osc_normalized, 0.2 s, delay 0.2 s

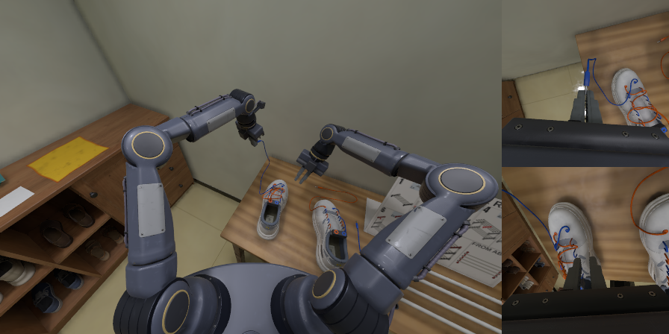R 479 -207 969, -18 37 -91, -54 -81 -22, 13. L 617 -15 1053, 21 -20 -96, -72 -69 -1, 2. Base. Head 0 49. Camera 52 -2 1537, 66 0 -75, 0 -100 0

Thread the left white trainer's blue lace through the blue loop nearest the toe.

[-0.021, -0.017, 0.007, 0.022, -0.069, 0.139, 0.77, -0.063, -0.018, -0.263, 0.005, -0.005, 0.222, 1.00, 0.000, 0.000, 0.000, 0.000, 0.000]
